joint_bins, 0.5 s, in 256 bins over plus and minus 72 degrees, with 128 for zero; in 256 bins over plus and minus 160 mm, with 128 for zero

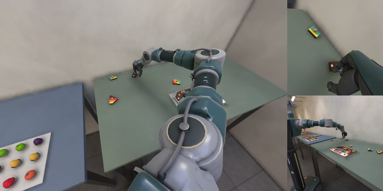R joints 64 85 -80 76 90 -36 4, 514 -589 67, 2 0 -100, 98 -22 2, 14, tips 15 26 124, 15 67 126, 7 43 74, -10 40 66, -21 39 59. Torso joints 715. Base. Head -55 49. Camera 97 -71 584, 38 -54 -75, -82 -57 0

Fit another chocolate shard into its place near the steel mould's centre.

143 90 125 104 89 107 182 38 128 128 128 128 128 128 128 128 128 128 128 128 128 128 128 127 128 128 128 128 128
